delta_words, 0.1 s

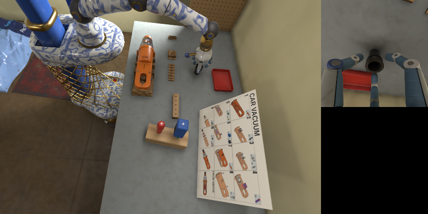R 291 741 630, 11 99 2, 32 -5 94, 60, tips 0 -38 147, 33 19 147, -33 19 146. Base. Camera 1582, 8 90 44, 100 -8 0

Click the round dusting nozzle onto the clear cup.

R down 2 close 1t500501500i500500500m500500500
